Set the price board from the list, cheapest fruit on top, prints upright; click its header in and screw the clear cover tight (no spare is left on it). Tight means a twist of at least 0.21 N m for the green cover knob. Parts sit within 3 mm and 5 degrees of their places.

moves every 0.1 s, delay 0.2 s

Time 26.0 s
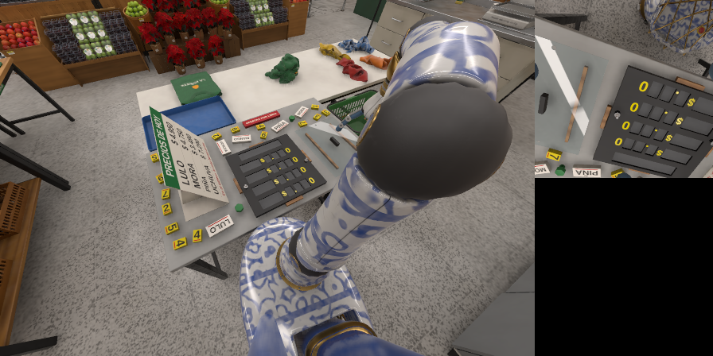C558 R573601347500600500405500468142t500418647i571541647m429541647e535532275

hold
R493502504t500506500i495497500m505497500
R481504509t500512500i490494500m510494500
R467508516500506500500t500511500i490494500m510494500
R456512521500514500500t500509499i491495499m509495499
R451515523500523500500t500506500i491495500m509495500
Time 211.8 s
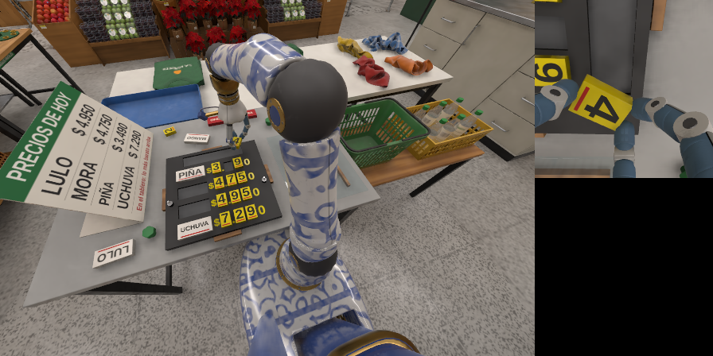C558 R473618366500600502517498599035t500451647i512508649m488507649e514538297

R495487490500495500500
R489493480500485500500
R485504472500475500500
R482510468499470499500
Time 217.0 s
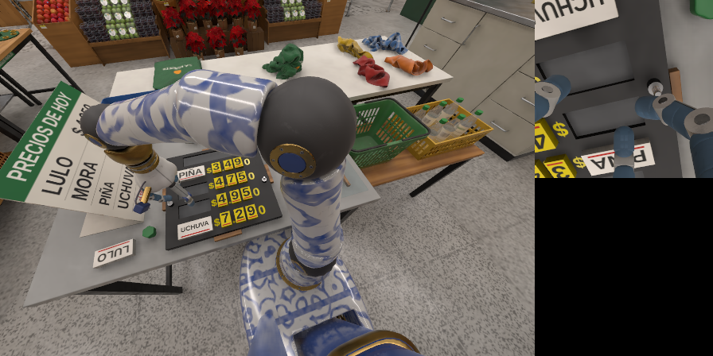C558 R433618304498600501407498538047t500444647i517510647m484510647e510535281

R475501466500458500500
R476502467499458500500
R477503467499458500500
R477504469500458501500
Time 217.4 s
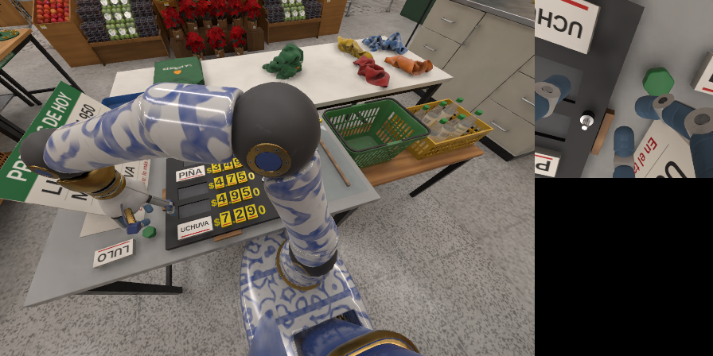C558 R422618288499600500402499478047t500444647i517510647m484510647e503537283

R478505470500458501500
R480506471500457500500
R480507472500457500500
R481507474499457500500
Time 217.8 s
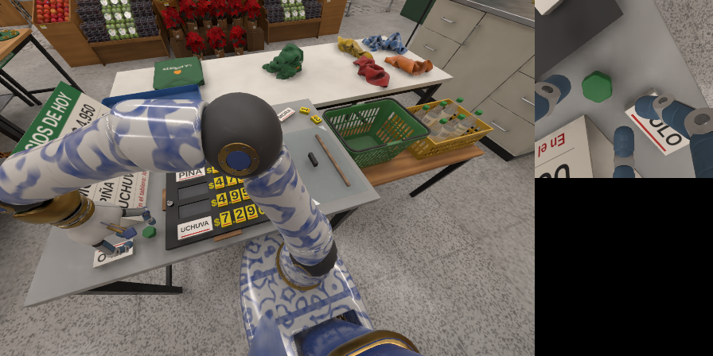C558 R413619274499600498434498425047t500444647i517510647m484510647e493541286

R482506477499457500500
R482504482500457500500
R483504488500459501500
R486508497500470500500
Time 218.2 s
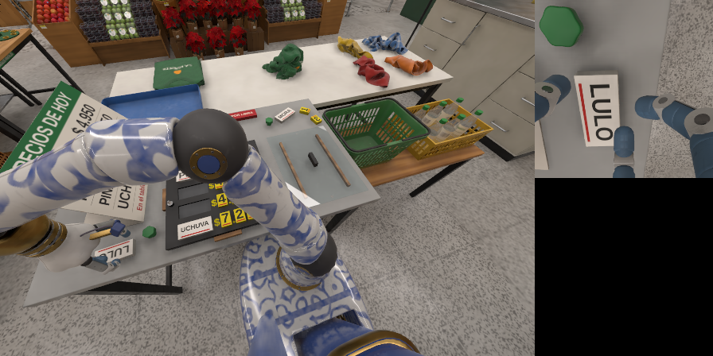C558 R405622263501600497491497400047t500444647i517510647m484510647e482548287

R490512503500482500500
R495510503
R499504502500498501500
hold
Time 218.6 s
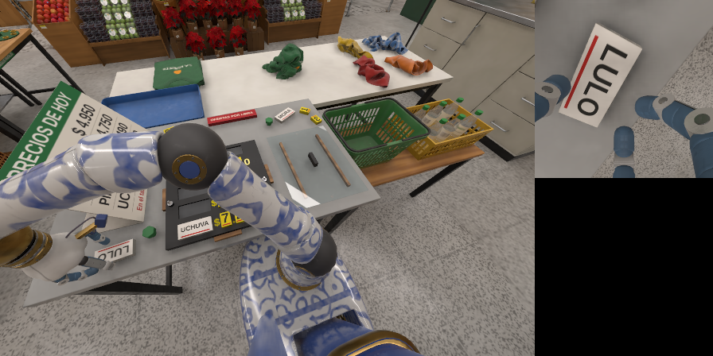C558 R399625261502600497536497407047t500444647i517510647m484510647e475554289

hold
R503500504
R505502508499501500500
R504505506
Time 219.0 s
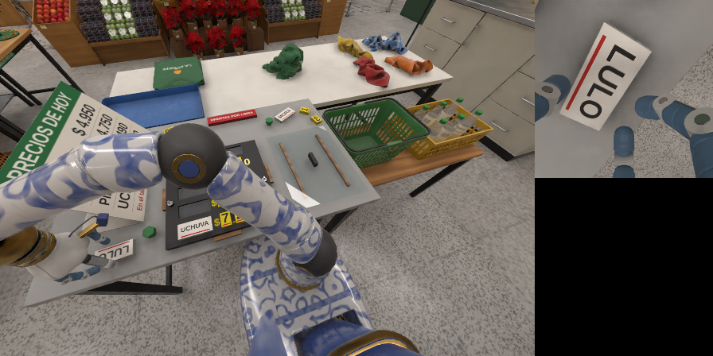C558 R398627261501600498538497407047t500444647i517510647m484510647e475555289

R502508503
R501509500
R500508500
R500507500
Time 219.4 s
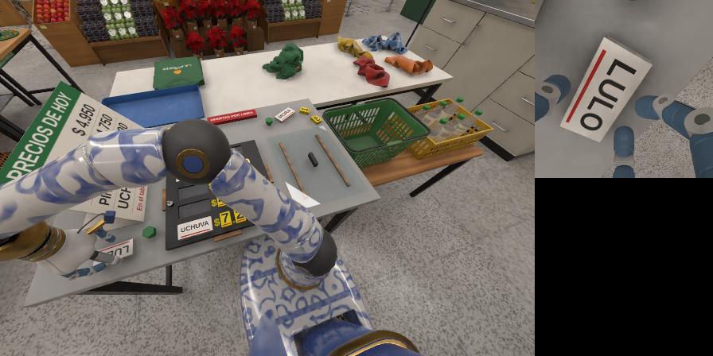C558 R400629263501600497537496407047t500444647i517510647m484510647e476554291

R500505500
hold
hold
hold
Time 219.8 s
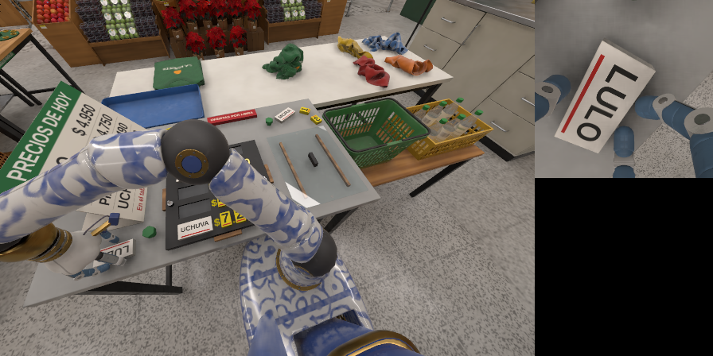C558 R400632263501600497537497407047t500444647i517510647m484510647e475555291

hold
Rt500509499i497498500m503498500
hold
Rm503498500
Rt500504500i497498500m503498500
Rt500506500
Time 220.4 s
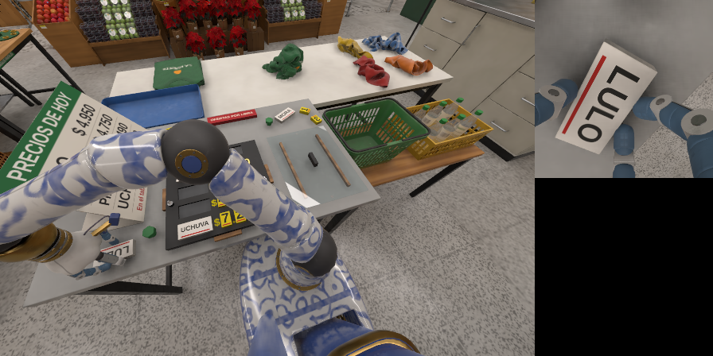C558 R400632263501600497537497407039t500451646i515509647m486509647e475555291

Rt500507501m503497500
Rt500507501i498497500
Rt500508500i498496500m502496500
Rt500508499
Rt500508498m501494500
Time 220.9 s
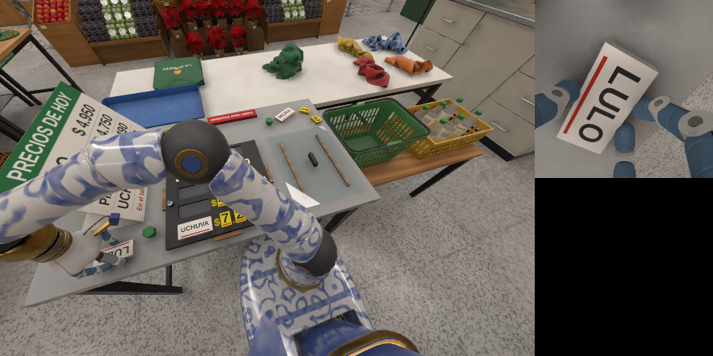C558 R400632263501600497537497407037t500452648i514509648m487509648e475555291

hold
hold
R500495500
R501489500500501500500
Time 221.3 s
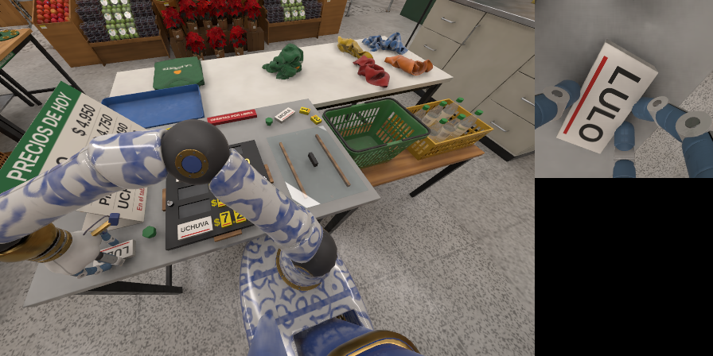C558 R400632263501600497537497407036t500453647i513509649m487508650e475554291

R505482497500507500500
R508480496500515500500
R511484497500528500500
R512491501500538500500
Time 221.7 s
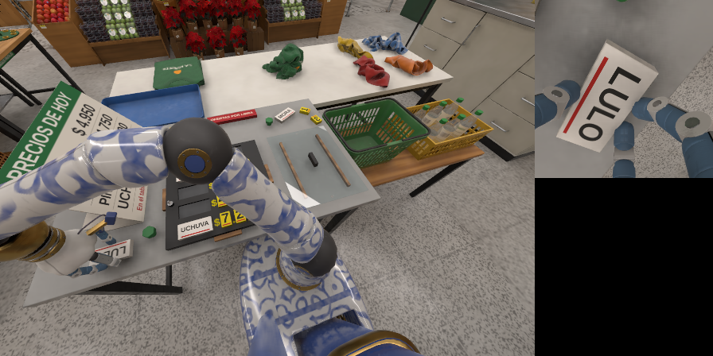C558 R401626262501600497530497405037t500453647i513509649m486508650e477553290

R512494505500542501500
R512494508500543500500
R512493511500543500500
R511493513500543500500
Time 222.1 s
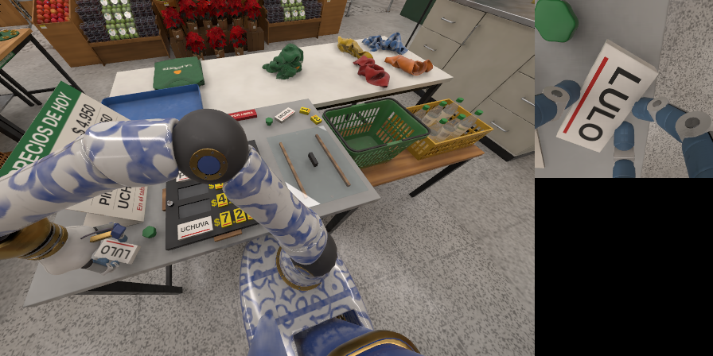C558 R406622263498600497476497403037t500453647i513509649m486508650e484547287

R512493515500543500500
R512494515500543500500
R513495516500543500500
R514496516500543500500
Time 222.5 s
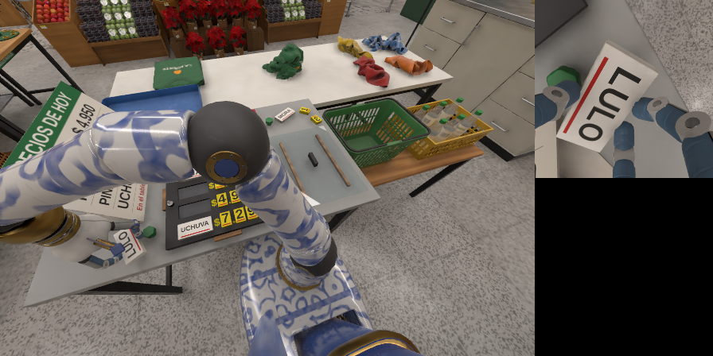C558 R410620269497600498423497436037t500453647i513509649m486508650e491542284

R514497517500543500500
R515498518500543500500
R516499519500543500500
R518500520501543500500
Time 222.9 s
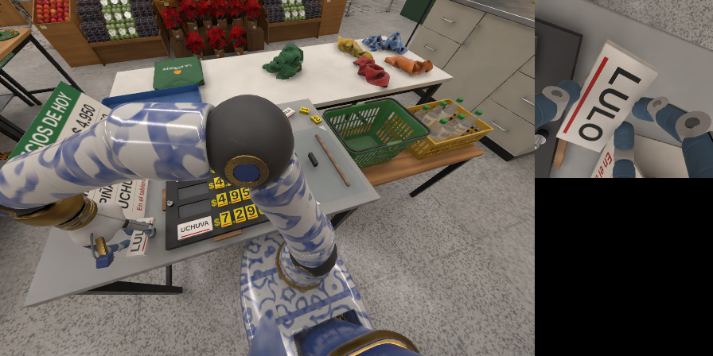C558 R416618276497600500400497494037t500453647i513509649m486508650e497539281

R520500521500543500500
R521501523500543500500
R524501526500542500500
R528502529500540499500
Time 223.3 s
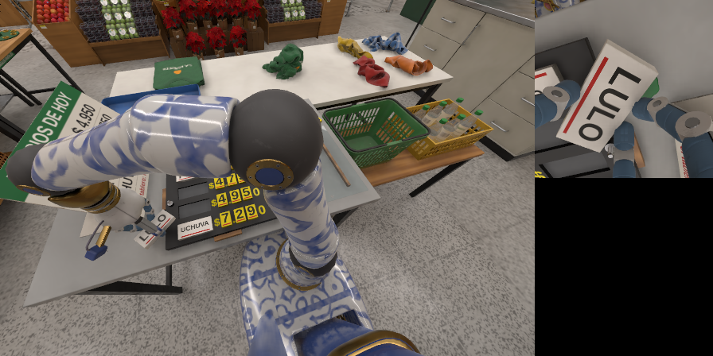C558 R424618285498600502416497555037t500453647i513509649m486508650e504536279

R533502534500536499500
R534505536500530500500
R528510530500519500500
R519514520
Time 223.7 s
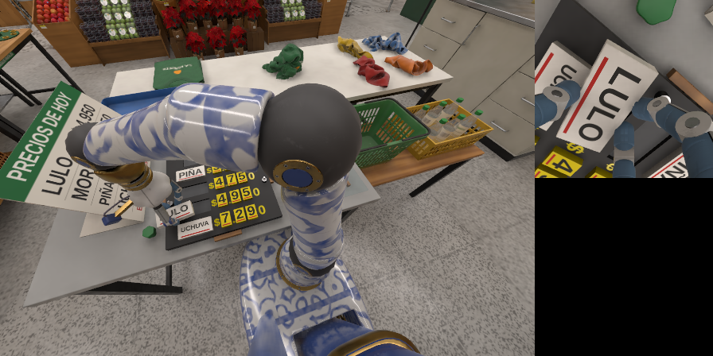C558 R436620299500600502459498591037t500453647i513509649m486508650e511534277

R509510510
R504504503
hold
hold
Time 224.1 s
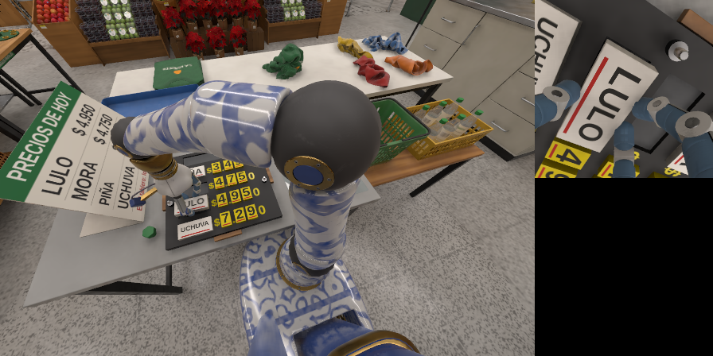C558 R443624306500600502469498595037t500453647i513509649m486508650e515533277

R500501499502500500500
R499504498504499500500
R500506498
R500507499
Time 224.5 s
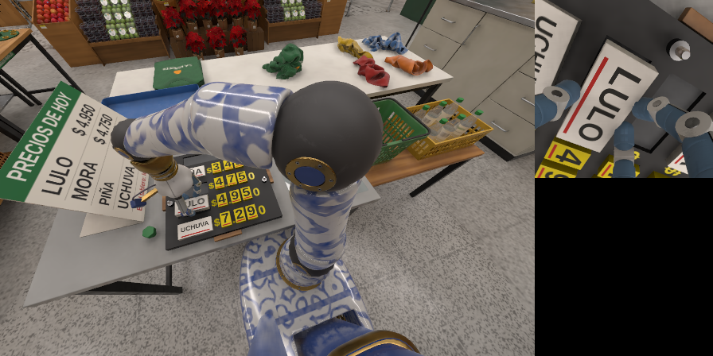C558 R443625306500600504469496595037t500453647i513509649m486508650e515533277

R500507500
R500506500
R500504500
hold
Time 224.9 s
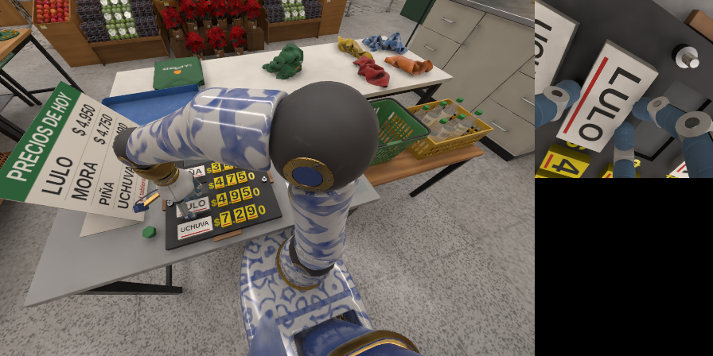C558 R443628306500600506468495595037t500453647i513509649m486508650e514533277

R500500500
Rt500501500
Rt500492500i502501500m498501500
Rt500488500i504502500m496502500
Rt500488500m497502500
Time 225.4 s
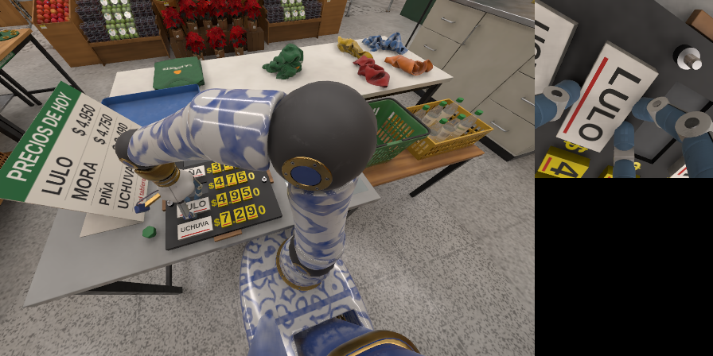C558 R443628306500600506468495595037t500452647i513509649m486508650e514533277

Rt500494499m497502500
Rt500497499i499500500m500500501
Rt500499499m501499500
Rt500501499m502499500
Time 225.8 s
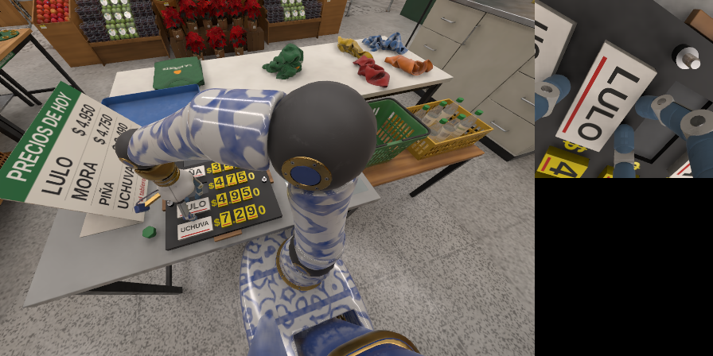C558 R443628306500600506468495595048t500443647i516511649m483510650e514533277

Rt500502500i499499500m503498499
Rt500502501m504498499
Rm504497499
Rt500500501m503497500
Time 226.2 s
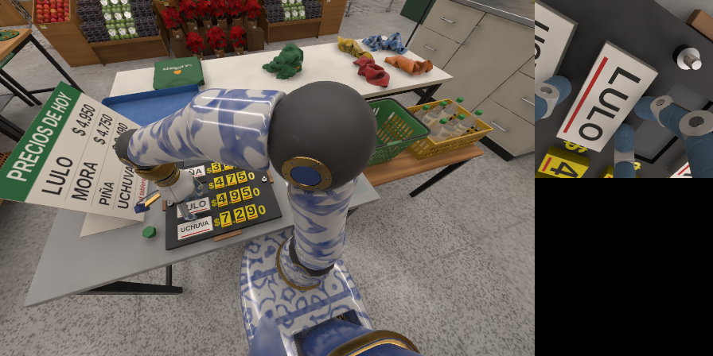C558 R443628306500600506468495595045t500445646i515510649m484510650e514533277

Rm501498500
Rm499498500
R500499500m498499500
R500494500m496499500
R501488502m496500500
R508482511
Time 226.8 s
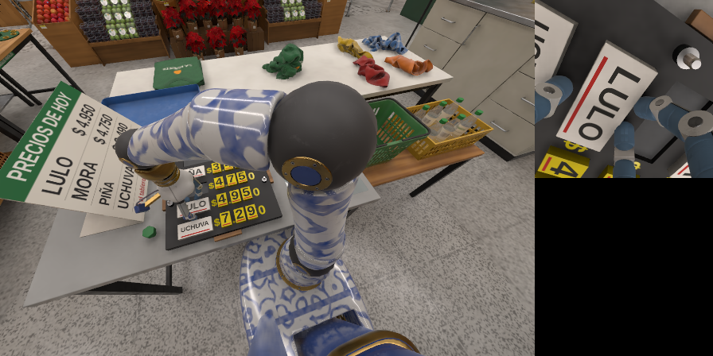C558 R443628306500600506468495595043t500446647i515510649m486509650e514533277

R516479524500499500500i501500499m499502499
R525483539500497500500i503501500m498503500
R532489549500496499500i503501500m498503500
R536494554500494499500i503501500m497502500
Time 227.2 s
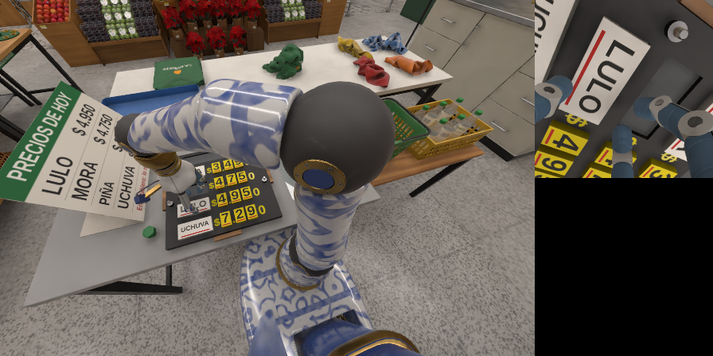C558 R446621311500600506467495594045t500446647i515510649m482509650e517533276

R536497554500493499500i503501499m497502499
R536498554500492499500
R536499555500492499500i501500499m500500499
R536499555500492500500i499500499m501499499
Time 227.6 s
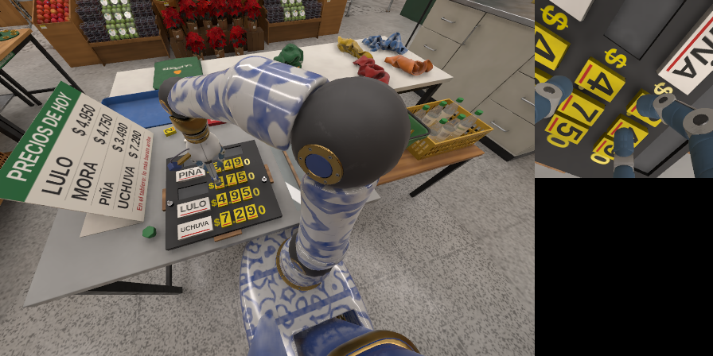C558 R459618333499600505460495591050t500446647i518511648m480512650e520533278

R536500555500491500500m502499498
R536500554500491499500
R535500554500491499500m502499499
R535500555500491500500
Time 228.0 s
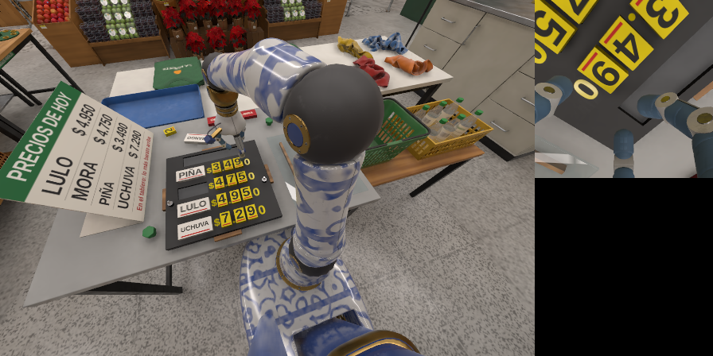C558 R474618356498600504449496586050t500446647i518511647m480511648e518534287

R535501555500491500500
R536502555501492499500
R535502555501492499500
R535503555501493500500
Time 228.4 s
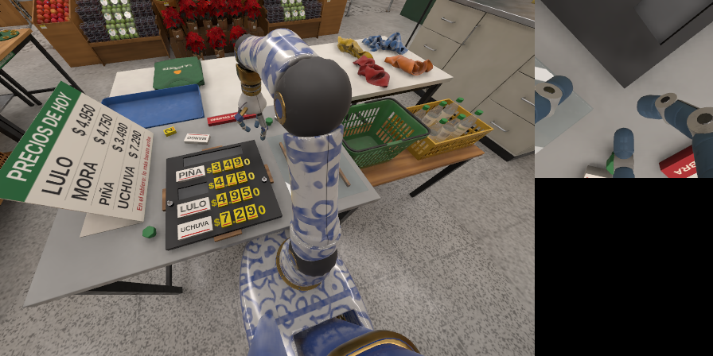C558 R489618380498600502437497578048t500446647i518511647m482510647e516539302

R535505555500494500500
R534508554501495500500
R532512552501496500500
R525516540
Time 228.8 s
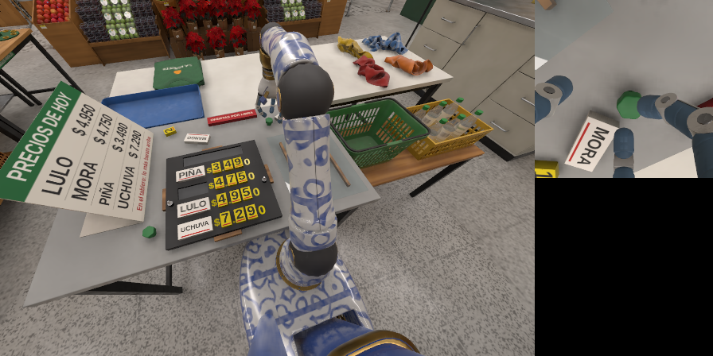C558 R504619403498600501430497571048t500446647i518511647m482510647e518550322

R516519527501499499500
R507513513
R501505505501500500500
hold
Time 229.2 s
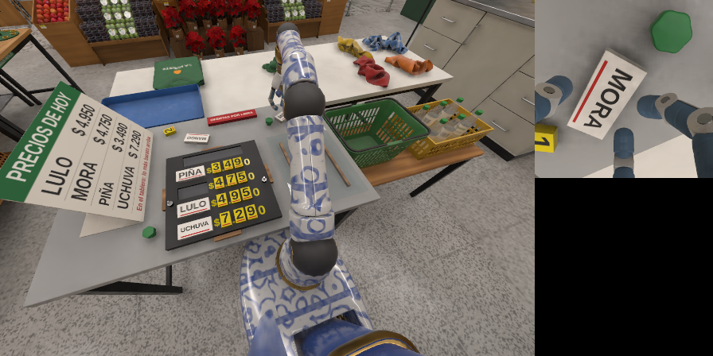C558 R515625420498600501427498568048t500446647i518511647m482510647e522567338

hold
R500504502
R500507503
R500510503
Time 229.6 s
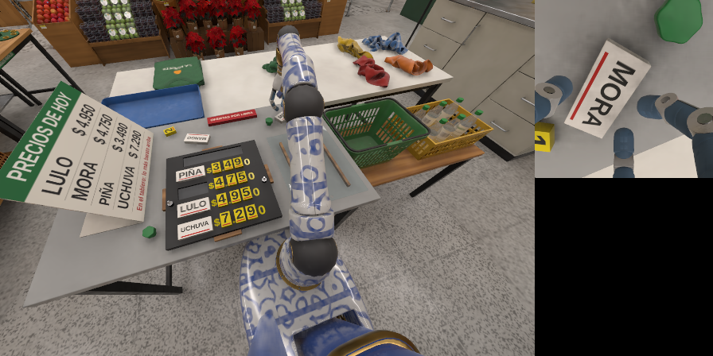C558 R515626421498600502427497568048t500446647i518511647m482510647e522568339

R500510501
R500510500
R500508500
R500505500
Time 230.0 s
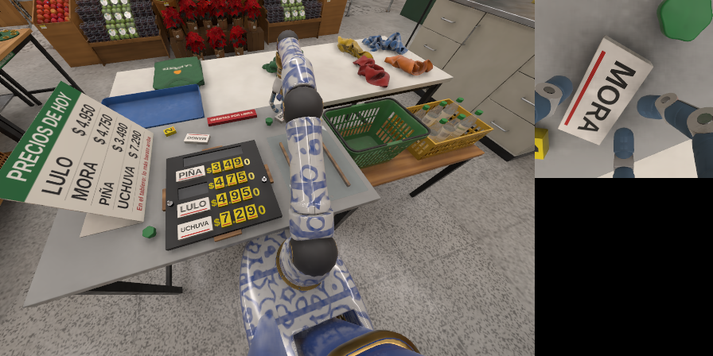C558 R515630422498600502427497568048t500446647i518511647m482510647e522570340

hold
hold
hold
Rt500508499i497498500m503498500
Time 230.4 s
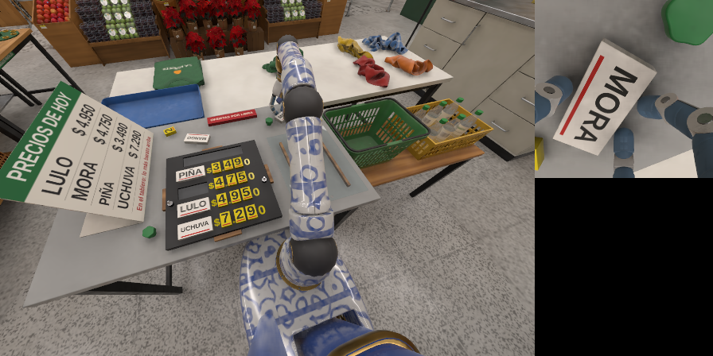C558 R515633422498600502427497568048t500446647i518511647m482510647e522569340

hold
hold
Rt500503500i497498500m503498500
Rt500504500i497497500
Rt500505501m503498500
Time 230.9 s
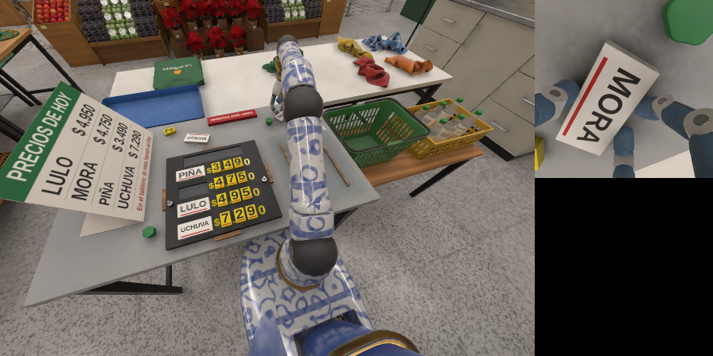C558 R515633422498600502427497568041t500452646i515510647m484509648e522569339

Rt500506501i498496500
Rt500507500i498496500
Rt500508499
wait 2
R500494500
R498487499
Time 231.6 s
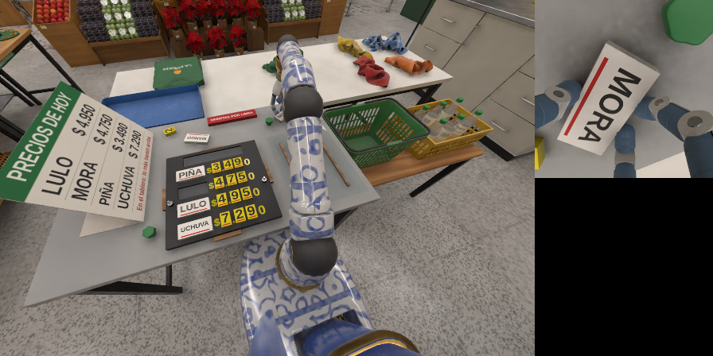C558 R515633422498600502427497568038t500453647i515509649m486510648e522569340

R493479492
R486474483501501500500
R476475469500503500500
R468480458500504500500
